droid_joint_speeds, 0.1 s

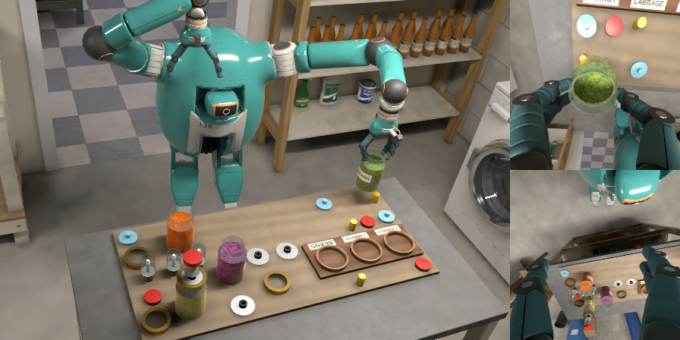R joints 129 60 -52 106 135 -115 3, 282 -114 398, 0 0 -100, 0 100 0, 126, tips 0 -75 146, 12 74 147, -12 74 147. L joints 109 91 -87 88 -72 94 -60, 467 435 196, -1 0 -100, 17 -98 0, 57, tips 0 36 145, 12 -38 146, -12 -38 146. Torso joints 465. Base. Camera 1768 -348 1259, -74 23 -63, 21 97 10

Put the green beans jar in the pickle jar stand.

[-0.06, 0.00, -0.01, 0.01, -0.02, 0.02, -0.02, 0.00, 0.000, 0.000, 0.000, 0.000, 0.000, 0.000, 0.000, 0.000, 0.000, 0.10, 0.00, -0.22, -0.11, 0.03, -0.05, -1.11, 0.67, 0.000, 0.000, 0.000, 0.000, 0.000, 0.000, 0.000, 0.000, 0.000, 0.009, 0.000, 0.000, 0.00]
